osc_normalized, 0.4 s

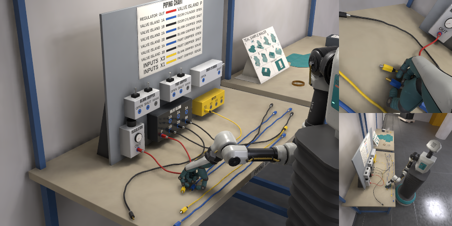R 452 -273 -2, 13 18 -97, 78 -62 -1, 13, tips 18 27 107, 17 68 107, 7 43 74, -10 41 64, -21 39 59. Base. Camera 909 1140 963, -23 -89 -40, -97 25 -1

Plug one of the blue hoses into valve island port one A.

[0.000, -0.010, 0.091, 0.160, -0.139, 0.001, 0.74, 0.000, 0.000, 0.000, 0.001, -0.008, 0.006, 0.000, 0.000, 0.000, 0.000, -0.006, 0.004, 0.000, 0.000, 0.000, 0.000, 0.000, 0.000]
